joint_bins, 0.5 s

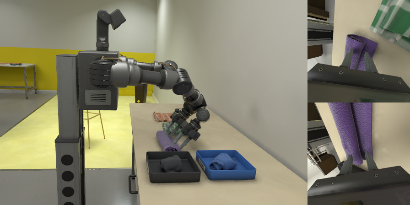R joints 88 -14 -143 51 -68 63 -125, 467 -66 866, -62 -5 -78, 78 6 -62, 37. L joints 89 4 -131 69 -66 49 66, 451 133 866, -62 -5 -78, 78 6 -62, 34. Torso joints 778. Base. Camera 159 -1328 1385, 12 97 -22, 99 -12 5

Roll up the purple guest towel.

152 184 213 242 129 4 200 100 156 161 159 221 142 43 194 99 126 128 128 128
